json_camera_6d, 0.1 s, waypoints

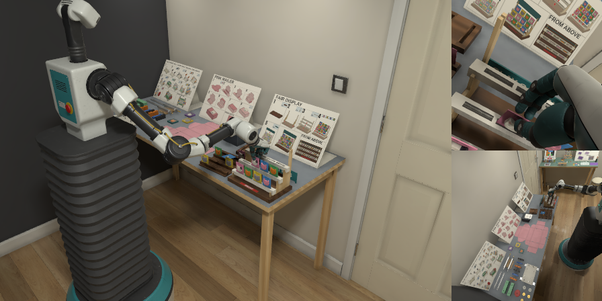R 140 29 1767, -6 80 60, 70 -40 59, 5, tips 15 37 125, 23 58 125, 7 57 125, -10 42 57, -22 42 51. Base. Camera 1798, 0 -88 -47
{"arm": {"position": [0.140, 0.029, 1.767], "rotation": [-0.708, -0.460, 0.536, 0.703, -0.396, 0.591], "gripper": 0.005, "thumb": [0.015, 0.037, 0.125], "index": [0.023, 0.058, 0.125], "middle": [0.007, 0.057, 0.125], "ring": [-0.010, 0.042, 0.057], "little": [-0.022, 0.042, 0.051]}, "base": [0.000, 0.000, 0.000]}

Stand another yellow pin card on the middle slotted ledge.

{"arm": {"position": [0.140, 0.028, 1.767], "rotation": [-0.710, -0.450, 0.542, 0.703, -0.398, 0.590], "gripper": 0.015, "thumb": [0.015, 0.032, 0.125], "index": [0.023, 0.062, 0.125], "middle": [0.007, 0.062, 0.126], "ring": [-0.010, 0.040, 0.063], "little": [-0.022, 0.040, 0.054]}, "base": [0.000, -0.001, 0.000]}
